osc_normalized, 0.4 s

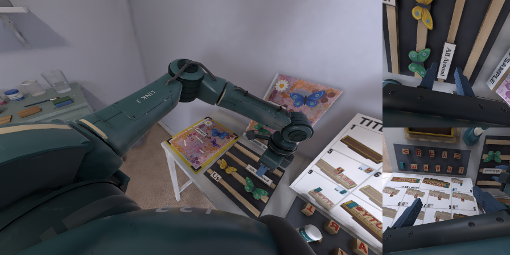R 397 -286 269, 0 0 -100, 0 100 0, 110. L 440 -53 55, 1 0 -100, 97 -25 1, 38. Base. Camera 100 44 481, 62 39 -68, 53 -85 0

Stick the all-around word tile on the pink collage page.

[0.000, 0.000, 0.000, 0.000, 0.000, 0.000, -1.00, -0.003, 0.005, -0.156, -0.008, 0.010, 0.001, 0.30, 0.000, 0.000, 0.000]
